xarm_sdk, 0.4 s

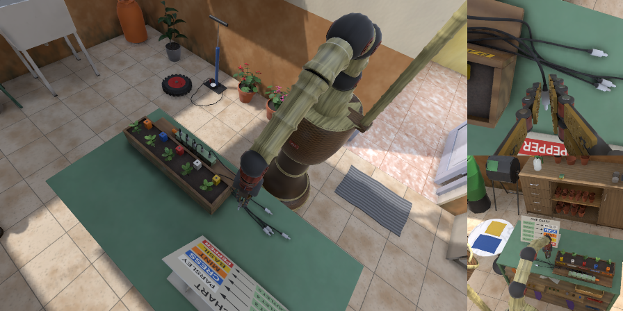R 689 68 108, 1 1 -100, -41 91 1, 12. Base. Camera 985 222 920, -43 -34 -84, -73 68 9
arm.set_servo_cartesian([689.3, 67.5, 107.9, 179.5, 1.0, -156.0])
arm.set_gripper_position(80)
base.move(0.0, 0.0, 0.0)

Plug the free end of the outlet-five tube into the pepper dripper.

arm.set_servo_cartesian([629.5, 40.0, 162.6, 162.9, 11.2, -198.6])
arm.set_gripper_position(0)
base.move(-0.2, 0.0, 0.0)
